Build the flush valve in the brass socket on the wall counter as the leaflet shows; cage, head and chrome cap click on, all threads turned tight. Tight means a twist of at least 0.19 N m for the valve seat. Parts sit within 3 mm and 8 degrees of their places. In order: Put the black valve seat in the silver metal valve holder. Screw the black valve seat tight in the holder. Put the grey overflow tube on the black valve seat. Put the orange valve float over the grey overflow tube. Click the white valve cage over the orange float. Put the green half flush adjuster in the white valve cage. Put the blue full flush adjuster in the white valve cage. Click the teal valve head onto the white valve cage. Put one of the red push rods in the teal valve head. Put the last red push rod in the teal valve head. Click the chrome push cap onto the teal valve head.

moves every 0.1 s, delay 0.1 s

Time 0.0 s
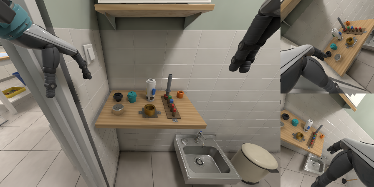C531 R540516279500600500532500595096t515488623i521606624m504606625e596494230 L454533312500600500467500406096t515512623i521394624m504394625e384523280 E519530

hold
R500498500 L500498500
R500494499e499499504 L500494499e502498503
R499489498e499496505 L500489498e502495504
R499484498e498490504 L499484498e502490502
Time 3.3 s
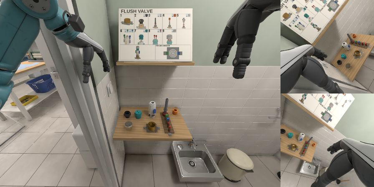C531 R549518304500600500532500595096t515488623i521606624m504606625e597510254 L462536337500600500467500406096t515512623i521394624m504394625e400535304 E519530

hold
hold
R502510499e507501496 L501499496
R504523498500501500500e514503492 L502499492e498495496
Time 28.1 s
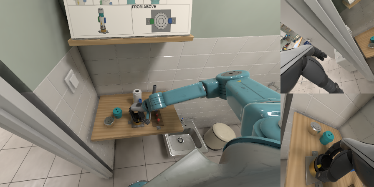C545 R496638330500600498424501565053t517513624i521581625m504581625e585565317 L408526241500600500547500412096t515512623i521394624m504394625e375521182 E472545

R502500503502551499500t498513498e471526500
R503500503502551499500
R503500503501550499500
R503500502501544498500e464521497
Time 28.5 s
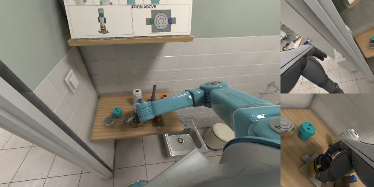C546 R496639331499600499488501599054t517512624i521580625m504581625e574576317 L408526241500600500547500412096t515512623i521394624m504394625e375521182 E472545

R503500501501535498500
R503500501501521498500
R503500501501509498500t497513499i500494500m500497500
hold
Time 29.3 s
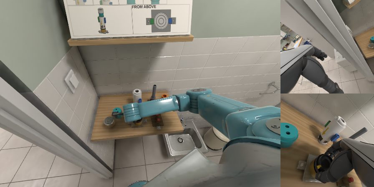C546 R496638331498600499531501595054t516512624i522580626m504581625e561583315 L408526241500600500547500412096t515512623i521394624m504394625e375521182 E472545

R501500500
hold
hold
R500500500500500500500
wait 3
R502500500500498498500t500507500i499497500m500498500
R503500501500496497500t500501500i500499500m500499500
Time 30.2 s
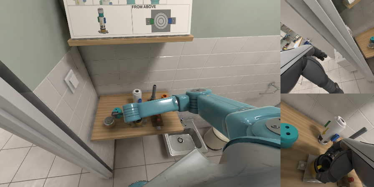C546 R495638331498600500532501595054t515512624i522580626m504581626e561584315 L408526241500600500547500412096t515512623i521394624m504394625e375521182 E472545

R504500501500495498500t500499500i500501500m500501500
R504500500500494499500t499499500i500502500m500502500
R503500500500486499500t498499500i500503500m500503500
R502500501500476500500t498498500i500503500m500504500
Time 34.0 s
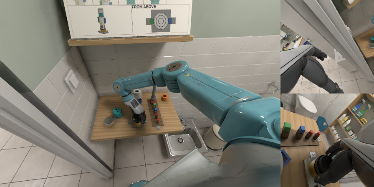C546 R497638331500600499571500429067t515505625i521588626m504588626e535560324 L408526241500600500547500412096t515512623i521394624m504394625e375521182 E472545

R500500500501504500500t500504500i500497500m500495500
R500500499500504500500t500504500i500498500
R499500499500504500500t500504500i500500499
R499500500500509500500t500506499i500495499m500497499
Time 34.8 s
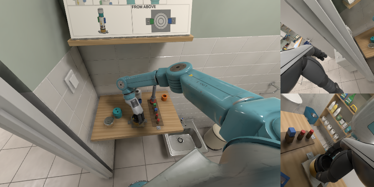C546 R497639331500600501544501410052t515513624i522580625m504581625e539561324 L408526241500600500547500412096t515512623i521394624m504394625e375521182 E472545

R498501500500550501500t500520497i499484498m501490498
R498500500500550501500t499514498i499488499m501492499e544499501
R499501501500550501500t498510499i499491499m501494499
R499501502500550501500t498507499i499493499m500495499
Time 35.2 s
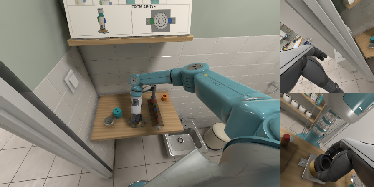C546 R496638331501600500483501401052t517513624i522580625m504581625e555562326 L408526241500600500547500412096t515512623i521394624m504394625e375521182 E472545

R499501502501551500500t498505500i499494500e544492495
R499501503501549500500t497504500m500496500
R500501503501546501500t498507500i499493500m500495500
R500501503501542501500t498511499i499490499m500494499e519478499
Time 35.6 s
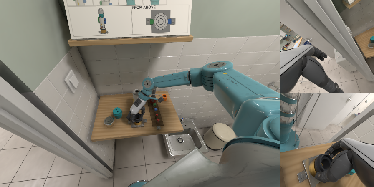C545 R496639331502600500416501446054t517512625i522581626m504581625e573559324 L408526241500600500547500412096t515512623i521394624m504394625e375521182 E472545

R501501503501535501500t498515498i499488498m500493498
R501501503500528500500t498514498i499489498e506487500
R501501502500524500500t498512499i498491499m500494499
R501501502500524500500t497511499m501495499
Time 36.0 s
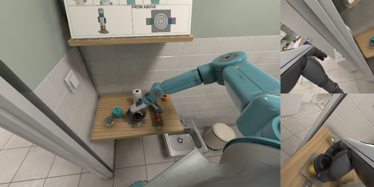C545 R496639331501600499400501496053t517512625i522580625m504580625e579551323 L408526241500600500547500412096t515512623i521394624m504394625e375521182 E472545

R502501501501528500500t497510499i498492499
R502501502501532500500
R502501503501536500500t499509499i499492499
R502501503501542499500t500510499
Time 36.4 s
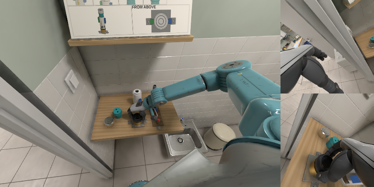C546 R496639330500600499407501536054t515512624i521580625m505581625e584559320 L408526241500600500547500412096t515512623i521394624m504394625e375521182 E472545

R502501503501548499500
R502501502502551499500t499512499i499491499e477527499
R502501502502551499500
R502501502501550499500
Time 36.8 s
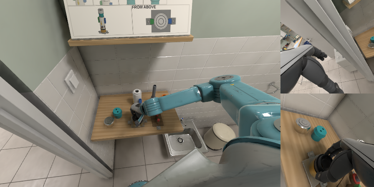C546 R496639331500600499450501586054t516512624i522580625m505580625e579570318 L408526241500600500547500412096t515512623i521394624m504394625e375521182 E472545

R502500501501548499500e462523498
R502500500501540499500
R502500500501529499500
R502500500500515499500
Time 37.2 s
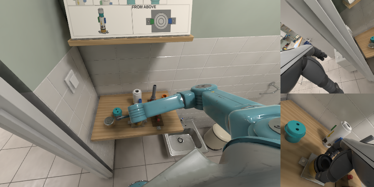C546 R496639331499600500516501599054t516511624i522579625m505580625e564580317 L408526241500600500547500412096t515512623i521394624m504394625e375521182 E472545

R502500499500505499500
hold
hold
R500500500500500500500
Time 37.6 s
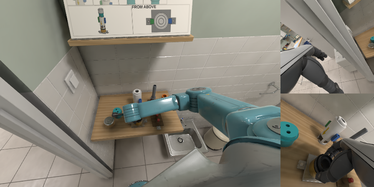C546 R496639331500600500530500595054t516511625i522579625m505580625e561582316 L408526241500600500547500412096t515512623i521394624m504394625e375521182 E472545

hold
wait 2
R500500500500500500500
hold
Rt500512499
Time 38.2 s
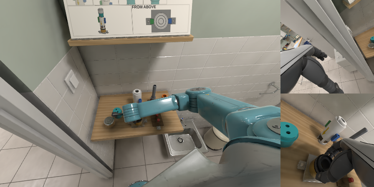C546 R496639331499600499531501595054t515511624i522579625m505580625e560583316 L408526241500600500547500412096t515512623i521394624m504394625e375521182 E472545

hold
Rt501511499i499493500m500496500
R501500500500498500500t500505500i499497500m500498500
R502500499501496499500t499500500i500501500m500501500
R502500499501495499500t499499500
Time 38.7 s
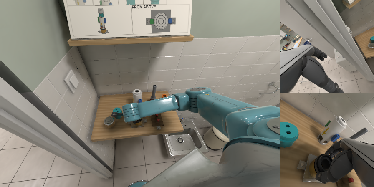C546 R496639331499600499530501595054t516511624i522580626m504580625e561582316 L408526241500600500547500412096t515512623i521394624m504394625e375521182 E472545

R502501500500495499500t499498500i500502500m500502500
R502500500500488500500t499498500i500502500m500502500
R501500500500479500500t499496500i500504500m500504500
R500500500500467500500t499494500i500506500m500506500
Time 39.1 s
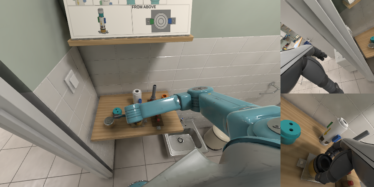C546 R496639331501600500519500598059t515508625i522582625m505582625e563581316 L408526241500600500547500412096t515512623i521394624m504394625e375521182 E472545

R500500500499456501500t500496500e537476504
R501500500499450501500t500499500i499503500
R501500500500448500500
R500500499500448500500e528472500
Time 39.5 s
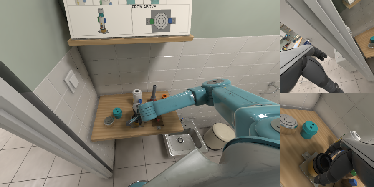C546 R497639331501600500461500592069t515504625i522588625m505588625e577572317 L408526241500600500547500412096t515512623i521394624m504394625e375521182 E472545

R500500499499449501500
R500499500499456501500
R500499501499466501500e497474509
R499499501499471501500
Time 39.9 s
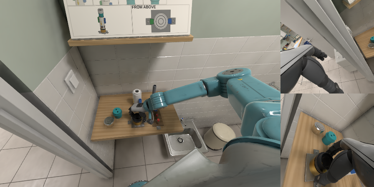C546 R497639331501600501409500542068t515505625i521588625m505588625e585561318 L408526241500600500547500412096t515512623i521394624m504394625e375521182 E472545

R499499501499473501500
R500499501500476500500e485481509
R500500502500478500500e491496504
R500500500500477500500e498512499
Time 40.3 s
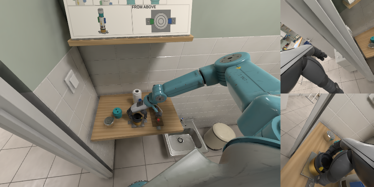C546 R497639331500600501400500503068t515505625i521588625m505588625e580551323 L408526241500600500547500412096t515512623i521394624m504394625e375521182 E472545

R500500499500477500500e500520497
R500500500500473500500
R500500500499463500500
R499500499499455500500
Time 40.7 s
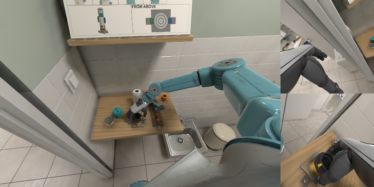C546 R497639331500600501405500468068t515505625i521588625m505588625e578557322 L408526241500600500547500412096t515512623i521394624m504394625e375521182 E472545

R499500499500450500500
R500500500500449500500
R500500500500449500500e451503505
R500500500501448500500
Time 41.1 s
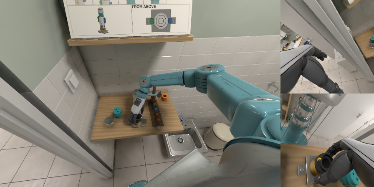C546 R497639331499600500441499419068t515505625i521588625m505588625e563563324 L408526241500600500547500412096t515512623i521394624m504394625e375521182 E472545

R500500501501448499500
R500501501501449499500e455497497
R500500501502449499500
R500500502502451499500e468490496
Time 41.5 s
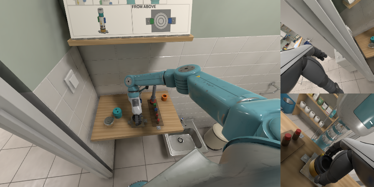C546 R496639331499600498522499403068t515505625i521588625m505588625e544563324 L408526241500600500547500412096t515512623i521394624m504394625e375521182 E472545

R500500501501459499500
R500500501501471499500
R501500501501485500500
hold
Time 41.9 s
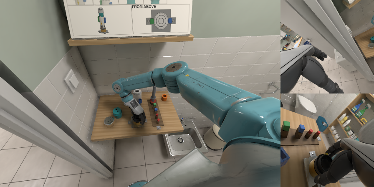C546 R497639331500600499573499432068t515505625i521588625m505588625e534560323 L408526241500600500547500412096t515512623i521394624m504394625e375521182 E472545

hold
hold
R500500500500502499500t500503500i500496500m500496500
R500500500501503499500t500504500i500495500m500495500
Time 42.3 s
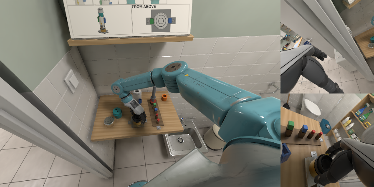C546 R497639331500600500576500435068t515505625i521588625m505588625e534560323 L408526241500600500547500412096t515512623i521394624m504394625e375521182 E472545

R500500500501504500500t500504500
R500500500500504500500t500504500i500495500m500495500
R500500500500504500500t500504500
R499500500500505500500t500504500
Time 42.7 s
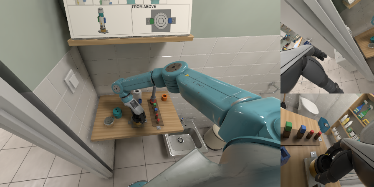C546 R497639331500600500573500431059t515509625i521583625m505583625e534560323 L408526241500600500547500412096t515512623i521394624m504394625e375521182 E472545

R499500500500514500500t500506500i500496500m500498500
R499501500500525500500t502522497i500485498m500492498
R499501500500537500500t503536492i499476495m500487497e517502503
R499501500500547500500t503536491i499475494m500486496
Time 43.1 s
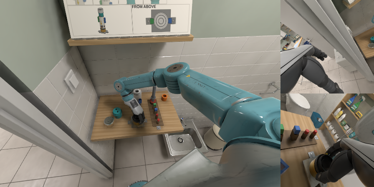C546 R496639331501600500556500417054t515512625i521581626m505581625e536561324 L408526241500600500547500412096t515512623i521394624m504394625e375521182 E472545

R499500501500551500500t503531493i499477495m500486497
R500500501500551501500t502524496i499482497m500489498e544500504
R500500501500551501500t501517498i499486498m500492499
R500500501500552500500t500512499i499489499m500494500
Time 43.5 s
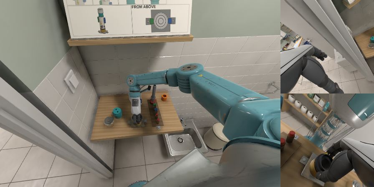C546 R496639331501600500497500400052t515513624i522580625m504580625e551562325 L408526241500600500547500412096t515512623i521394624m504394625e375521182 E472545

R500501502500552500500t500508499i499492499m500495499e549495495
R500501502501551501500t500506499i499493499m500496499
R500501502501549501500t499504500i499494500e538487494
R501501503501547500500t498506500i500493500
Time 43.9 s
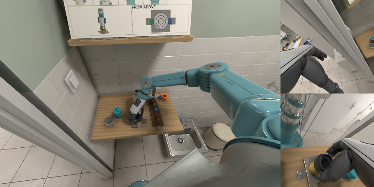C545 R496639331501600499428500430054t516512625i521581625m504580625e571560324 L408526241500600500547500412096t515512623i521394624m504394625e375521182 E472545

R501501503501539500500t499511499i500490499m500495499e515478500
R501501502501529501500t499516498i499487498m500493499
R502501502500524501500t499517498i499486498m500492499e507490499
R502501501500522500500t499516498i499488498m500493499
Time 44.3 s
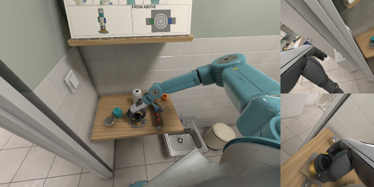C545 R496639331501600499401500486054t516512625i522580625m504580625e578552323 L408526241500600500547500412096t515512623i521394624m504394625e375521182 E472545

R501501500501524499500t498514498i499489499m500494499
R501501501501529499500t499512499i499490499
R502501502501533500500t500511499i499491499m500495499
R502501502501538499500t501510499i499492499
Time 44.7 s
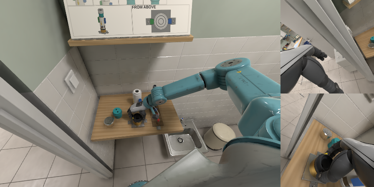C546 R496639330500600498404500528053t514512624i521580625m504580625e583557320 L408526241500600500547500412096t515512623i521394624m504394625e375521182 E472545

R502501502501545499500
R502501502502550499500
R502501501502552499500e473528499
R501501501501552499500
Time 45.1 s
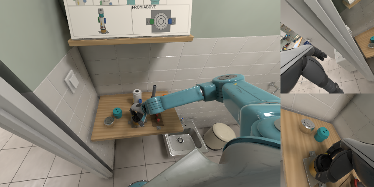C546 R496640331499600499440501580054t516511624i521580625m504580625e582570317 L408526241500600500547500412096t515512623i521394624m504394625e375521182 E472545

R501500501501552500500
R501500500501549499500e460524497
R501500500501539499500t498512500m501497500
R501500500500527499500
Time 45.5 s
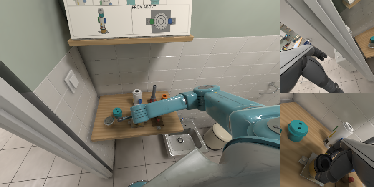C546 R496640331499600500512500599054t516510624i521579625m504579625e566581316 L408526241500600500547500412096t515512623i521394624m504394625e375521182 E472545

R501500500500514499500
Rt500514498i499492499m500496499
Rt500517498i499489499m500494499
Rt500518498
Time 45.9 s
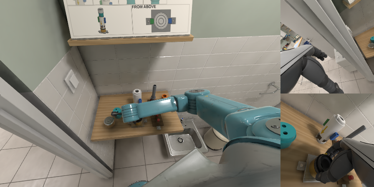C546 R496639331500600500537500593054t515511625i521579625m505579625e559584315 L408526241500600500547500412096t515512623i521394624m504394625e375521182 E472545

R501500500500498500500t500511499i500493499m500496499
R501500500500497500500t500502500i500499500m500499500
R501500500500496500500t500499500i500501500m500501500
R501500500500496500500t499498500i500502500m500502500
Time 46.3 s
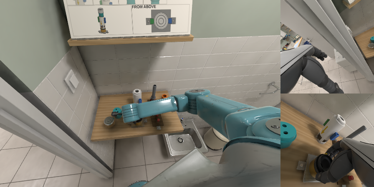C546 R496639331500600500535500594054t515510624i522579625m505579625e560584315 L408526241500600500547500412096t515512623i521394624m504394625e375521182 E472545

R501500500500492500500t499498500i500502500m500503500
R501500500500482500500t499498500i500503500m500503500
R500500500500471500500t500495500i500507500m500507500e523484506
R500500500500459500500t500497500
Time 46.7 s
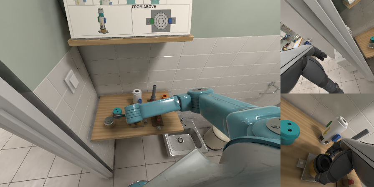C546 R496639331500600500521500598059t515508625i522582625m505582625e563582315 L408526241500600500547500412096t515512623i521394624m504394625e375521182 E472545

R500500499500451500500
R501500499500449501500e539472501
R501500500499448501500
R500500500499448500500
